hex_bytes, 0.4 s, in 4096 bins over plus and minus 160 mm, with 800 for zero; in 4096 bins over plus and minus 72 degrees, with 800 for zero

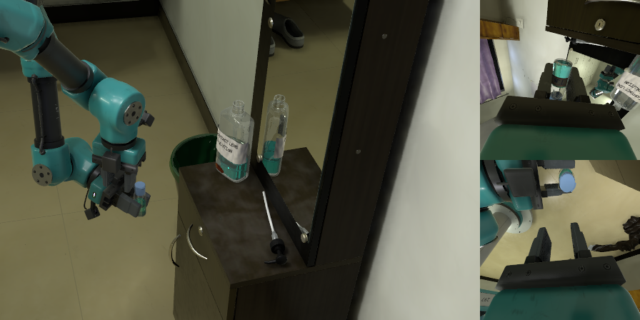R -158 1092 1241, 0 100 0, 96 0 -29, 36. L -122 1203 1291, 86 24 -45, 47 0 88, 26. Camera 1254, 5 63 77, 100 -8 0

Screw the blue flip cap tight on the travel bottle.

6938637007FC80475A9D2764AAAB266A27FE7B3FF9
